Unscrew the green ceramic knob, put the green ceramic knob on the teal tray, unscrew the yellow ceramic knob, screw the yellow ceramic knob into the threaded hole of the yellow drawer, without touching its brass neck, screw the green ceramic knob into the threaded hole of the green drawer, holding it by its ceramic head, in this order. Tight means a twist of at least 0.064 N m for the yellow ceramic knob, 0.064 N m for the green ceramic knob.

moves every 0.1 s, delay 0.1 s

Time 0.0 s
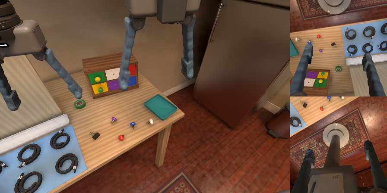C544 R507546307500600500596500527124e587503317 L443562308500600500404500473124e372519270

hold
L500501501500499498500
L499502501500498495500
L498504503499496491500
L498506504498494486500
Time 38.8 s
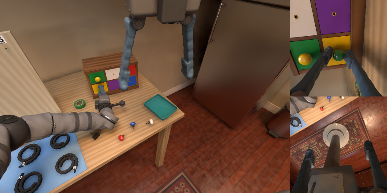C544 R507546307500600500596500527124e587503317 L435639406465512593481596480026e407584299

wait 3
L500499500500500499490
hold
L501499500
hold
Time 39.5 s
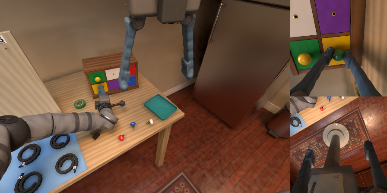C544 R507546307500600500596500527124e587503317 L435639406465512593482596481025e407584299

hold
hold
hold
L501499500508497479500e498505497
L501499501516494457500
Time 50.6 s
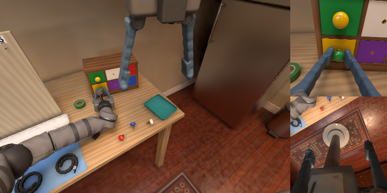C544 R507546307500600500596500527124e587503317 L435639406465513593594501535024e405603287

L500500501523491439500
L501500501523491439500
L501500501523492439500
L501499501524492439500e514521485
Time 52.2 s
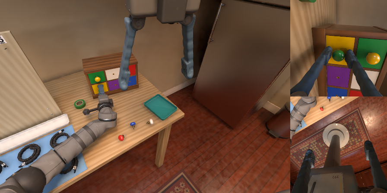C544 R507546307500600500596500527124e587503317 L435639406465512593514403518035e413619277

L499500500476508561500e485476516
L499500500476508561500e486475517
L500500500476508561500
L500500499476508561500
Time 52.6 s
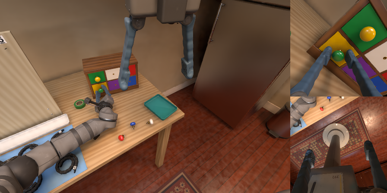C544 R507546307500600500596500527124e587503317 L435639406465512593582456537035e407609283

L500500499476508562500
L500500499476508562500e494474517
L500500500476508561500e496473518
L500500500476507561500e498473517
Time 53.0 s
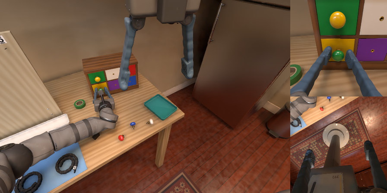C544 R507546307500600500596500527124e587503317 L435639406465512593588537529035e405600289

L500500499476507561500e501474516
L500500499476508562500e502473516
L500500500476508561500e503473516
L500500500476508561500e506473516
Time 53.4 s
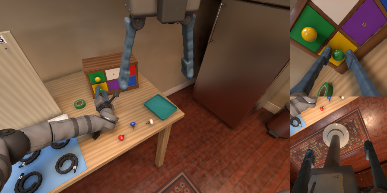C544 R507546307500600500596500527124e587503317 L435639405465511593545589506035e405593294

L500500500477507558500e508474515
L500500499484504540500
L500499500492502519500
L500500500
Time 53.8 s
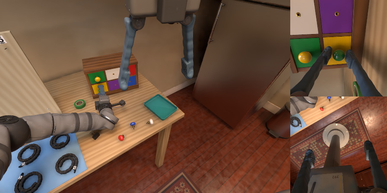C544 R507546307500600500596500527124e587503317 L435639405464511593482597481035e408584299

L499500500499500501484
hold
L500500500
hold
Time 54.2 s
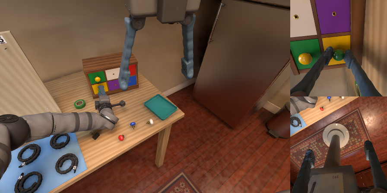C544 R507546307500600500596500527124e587503317 L435639405464512593481596480026e407584299

L501499500502499496500
L501499501508497478500
L501499501516495458500
L500499501521493444490
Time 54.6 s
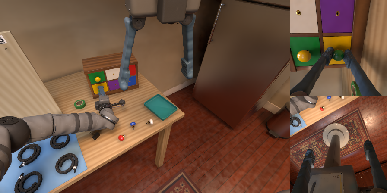C544 R507546307500600500596500527124e587503317 L435639405464512593497599486026e407585298

L500499501523492440500e494524485
L500499501523492439500e496524485
L500499501524492439500e498524485
L500499500524492439500e500525484
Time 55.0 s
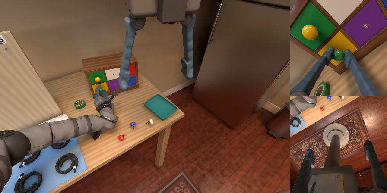C544 R507546307500600500596500526124e587503317 L435639406464513593572567519024e405596292

L500499500524492439500e502525484
L500499500523491439500e505526484
L500499501523491439500e507526484
L500500501523491439504e509525485
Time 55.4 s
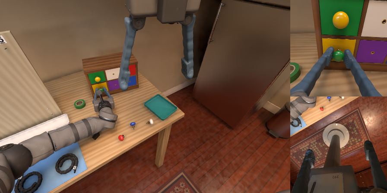C544 R507546307500600500596500527124e587503317 L435639406465513593593491536024e405605286

L500500501524491439500e510524485
L501500501524491439500e512523485
L501500501523491439500
L501500500523492439504
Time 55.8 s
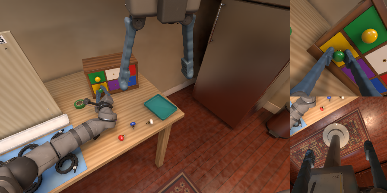C544 R507546307500600500596500527124e587503317 L435639406465512593561427532023e408612282

L501499500522492442500
L502499500516494459500
L502499500508497478512
hold
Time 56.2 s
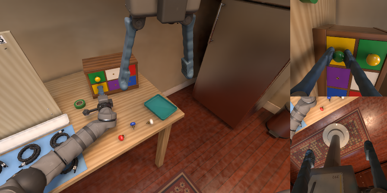C544 R507546307500600500596500526124e587503317 L435640406465512593500401513022e414620276

hold
hold
hold
hold
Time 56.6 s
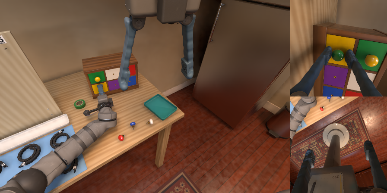C544 R507546307500600500596500527124e587503317 L435639406465512593499401513035e414620276

L500501500498500503500
L500501500492502521500e492491507
L500500500484505542500
L499500499478507556500
L499500499476508561500
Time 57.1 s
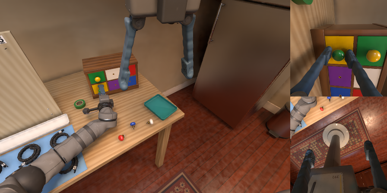C544 R507546307500600500596500527124e587503317 L435639406465512593531408524035e410616279

L500500499476508561500e487477516
L500500500476508561500e488475517
L500500500476508561500e490474517
L500501500476508561500e493475516
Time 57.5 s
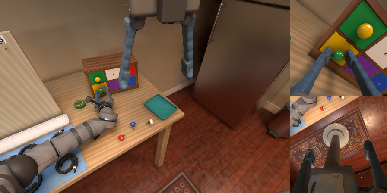C544 R507546307500600500596500527124e587503317 L435639406464512593582456537035e407609283

L500500499476508562500e494475516
L500500499476508562500e496475516
L500500499476508561500e498474516
L500500500476508561500e500474516
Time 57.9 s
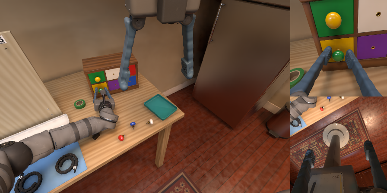C544 R507546307500600500596500527124e587503317 L435639406465512593584547526035e405598291

L500500500476507561500e502473516
L500500500476507561500e504473516
L501500499476508561500e506472516
L500500499477507558500
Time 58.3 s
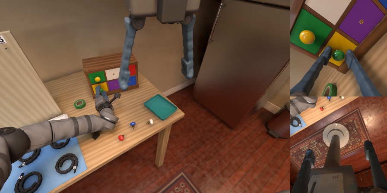C544 R507546307500600500596500527124e587503317 L435639405464511593527596499035e406588296

L500500500484505540500
L500500500492502520500
L500500500
L499500500499500500484
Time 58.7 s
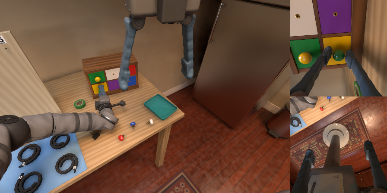C544 R507546307500600500596500527124e587503317 L435639405465511593481596481035e408584299

hold
hold
hold
L501499500
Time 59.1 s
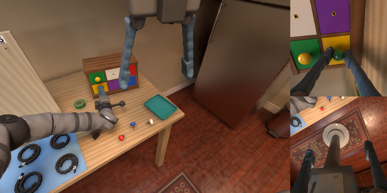C544 R507546307500600500596500527124e587503317 L435639405465512593482596481026e407584299

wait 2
L501499500500500500490
L501499500501499496500
L501499500508497479500
L501499500515494458500
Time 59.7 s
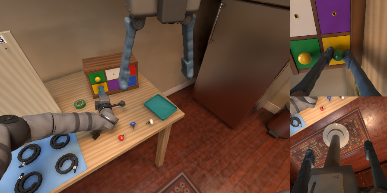C544 R507546307500600500596500527124e587503317 L435639405465511593483597481025e407584299

L501499500521493444500
L501499500523492439500e494524485
L501499500524492439500
L500499501524492439500
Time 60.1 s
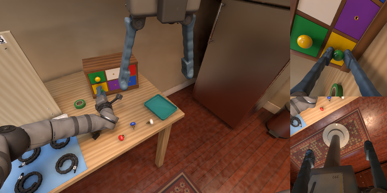C544 R507546307500600500596500526124e587503317 L435639406464512593542591504025e405592294

L500499500524492439500
L500499500524492439504
L500499500524491439500e504524485
L500499500524491439500
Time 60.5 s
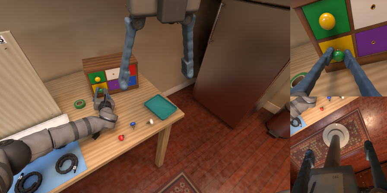C544 R507546307500600500596500527124e587503317 L435639406465513593590532530023e405601288

L500499500524491438500
L501499500523491438500
L501499500523491439504e511523485
L501499500523491439500e513521486
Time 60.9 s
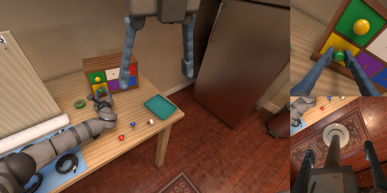C544 R507546307500600500596500527124e587503317 L435639406465513593580452536023e407610283

L501499500524492439500e514521486
L501499500523492442500e515520486
L502499500516494458500
L502499500508497477512
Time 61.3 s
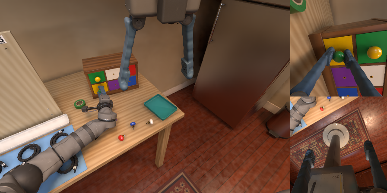C544 R507546307500600500596500526124e587503317 L435640406465512593511402517022e413619277

hold
hold
hold
L500500499
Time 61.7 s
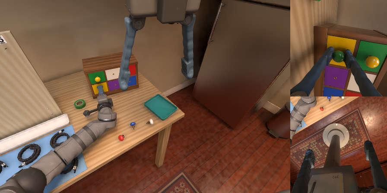C544 R507546307500600500596500526124e587503317 L435639406465512593498401512034e413619276

hold
L500501499498500504500
L500501500492503522500
L500501500484505542500
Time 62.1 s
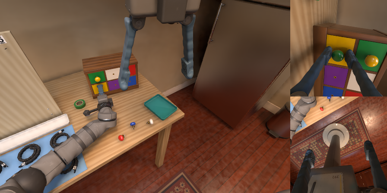C544 R507546307500600500596500527124e587503317 L435639406465512593500401513034e413619276

L499500500479507556500
L500500499476508560500e486477516
L500500499476508561500e486475517
L500500499476508561500e488475517
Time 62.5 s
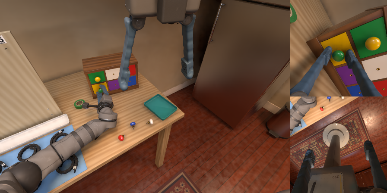C544 R507546307500600500596500527124e587503317 L435639406465512593564431533034e408611282

L500501500476508561500e492476516
L500500500476508562500e493476516
L499500500476508562500e495475516
L500500499476508561500e496474516
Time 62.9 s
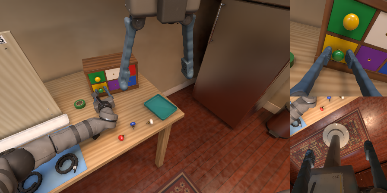C544 R507546307500600500596500527124e587503317 L435639406465512593594507535034e405603288

L500500499476508561500e498474517
L500499499476508561500e500473517
L500500500476507562500
L500500500476507561500
